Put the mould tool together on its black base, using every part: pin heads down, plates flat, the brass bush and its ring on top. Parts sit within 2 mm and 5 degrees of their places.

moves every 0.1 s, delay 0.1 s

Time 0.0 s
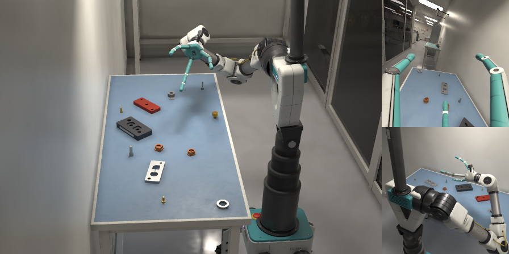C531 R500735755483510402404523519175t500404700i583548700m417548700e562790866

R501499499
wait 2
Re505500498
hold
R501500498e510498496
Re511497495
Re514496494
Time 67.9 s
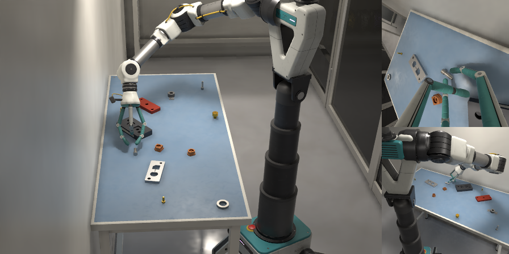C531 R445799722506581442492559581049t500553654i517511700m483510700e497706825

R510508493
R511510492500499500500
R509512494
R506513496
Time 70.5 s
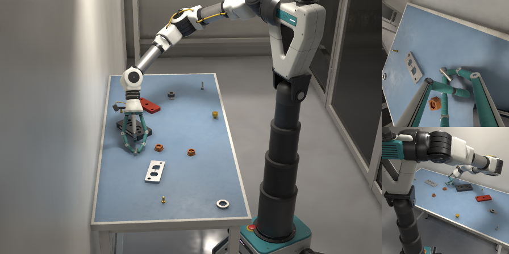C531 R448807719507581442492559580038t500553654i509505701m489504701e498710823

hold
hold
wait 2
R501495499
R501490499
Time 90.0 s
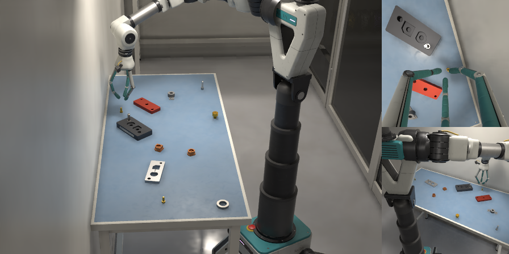C531 R428789800493600501430494571022t500482699i515509699m485509700e503681843

R495530517499500493500
R498521508
R500511502500500498500
hold
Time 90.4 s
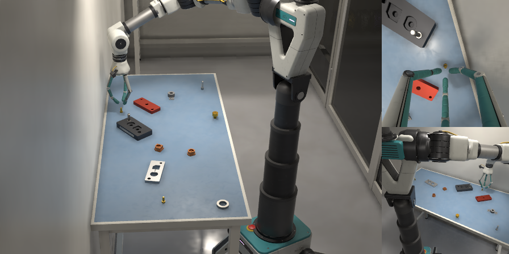C531 R426798805500600500430500571022t500482699i515509699m485509700e500685839

hold
hold
R501500495t500502500i499499500m501499499
R500503492t500503499i495497498m506497498
R499508490t500501500i499499500m501500500
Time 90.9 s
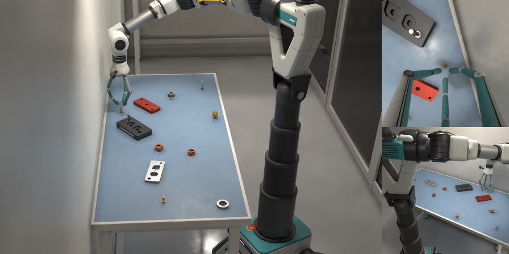C531 R426799804500600500430500571020t500483699i514508699m486508699e499686838

R500511492t500502499i497498499m503498499
R501512495t500500501i502501501m498501501
R501509498
R502505499
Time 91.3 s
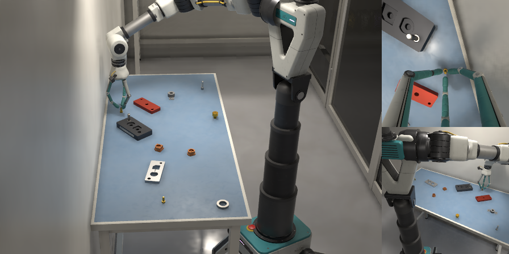C531 R425803802500600500430500571017t500485699i513507699m488507699e498688835

R502502499
hold
hold
hold
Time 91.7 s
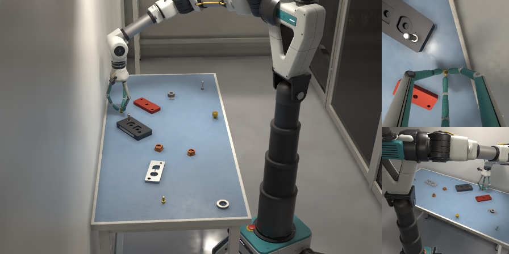C531 R425804802500600500430500571018t500484700i514508699m487508700e498689835

Rt500503500i498499500m503499500
Rt500505500i496498500m505497500
Rt500505500i496498500
Rt500505500i496498500m505497500
Rt500505500i496498500m505497500
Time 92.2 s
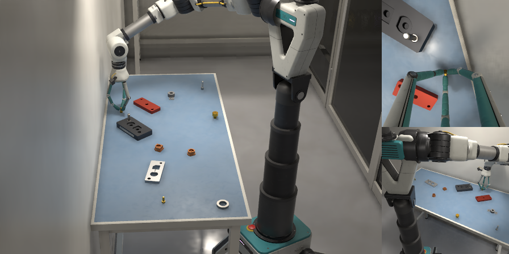C531 R425804802500600500430500571007t500490700i509505699m492505700e498689835

Rt500505500i496498500m505497500
Rt500503499i497498499m504498498
Rt500507497i492495496m509495495
Rt500508496i489493495m511493494
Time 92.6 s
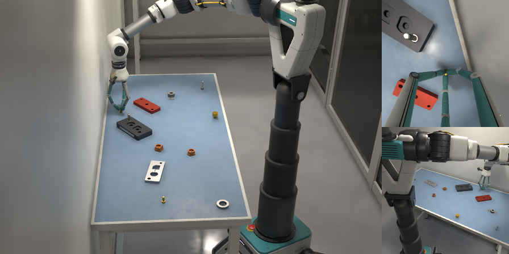C531 R425804802500600500430500571004t500492700i509505700m493504700e498689835

Ri489494495
Rm510494496
hold
hold
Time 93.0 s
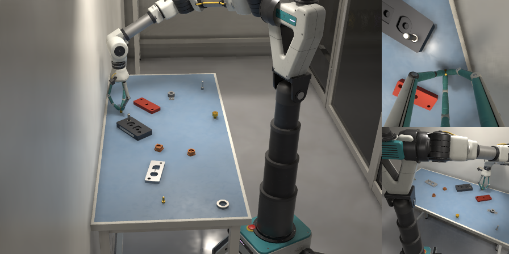C531 R425804802500600500430500571003t500493699i508505699m494504699e498689835

R502487499500500502500
R504475497500500504500e504486510
R508459489501500508500
R515452479502500512500
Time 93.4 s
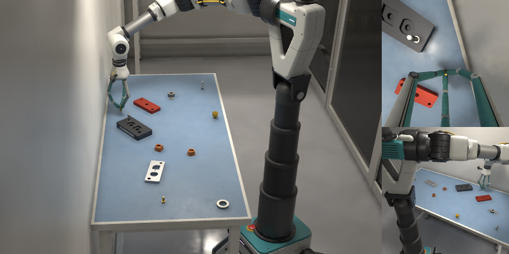C531 R426798801496600501430497571003t500493699i508505699m494504699e500684839

R523452464502500516500
R529459452501500518500
R533471443499500514500
R533483438498500507500
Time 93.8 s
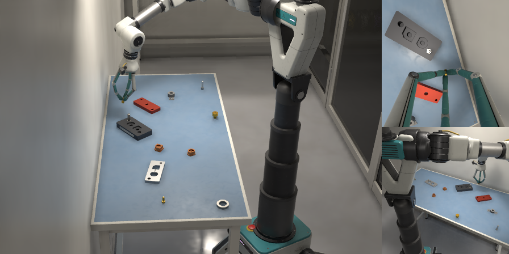C531 R433784787477597502432483571003t500493699i508505699m494504699e505678846

R531498437497500496500
R529510437498500487500
R525523445499500482500
R520531454500500482500e471520458
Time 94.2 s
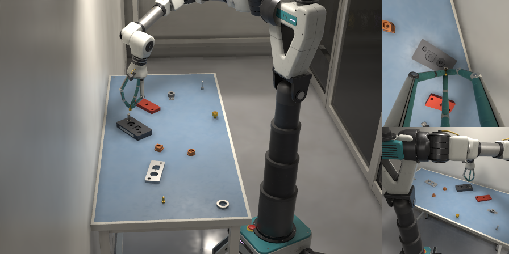C531 R443786766486599500431490572003t500493699i508505699m494504699e498682837

R514532469500500486500
R509529482500500491500
R505518492
Rm511495496
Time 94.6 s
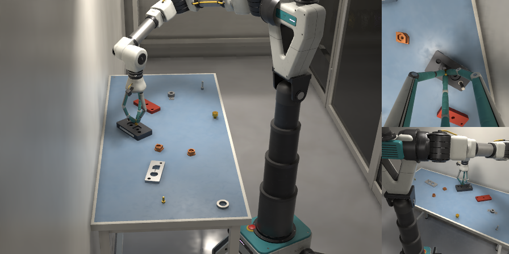C531 R447797758499600500430499572003t500493699i508505699m494504699e492687827

hold
R502499500
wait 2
R502499500
R502500501
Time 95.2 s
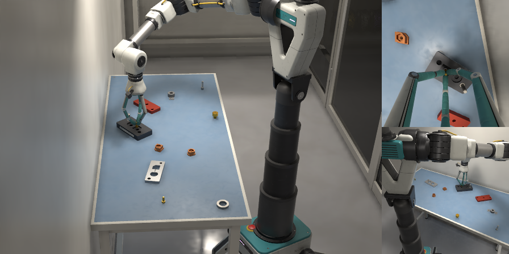C531 R447797758499600500430500571003t500493699i508505699m494504699e492688827

R502502501
R502503501
R502504500
R502505499
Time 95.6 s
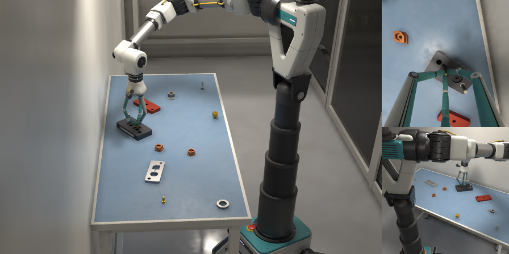C531 R447799759499600500430500572003t500493699i508505699m494504699e492688827

R502505499
R502504499
R501502500500500500500
R501502500
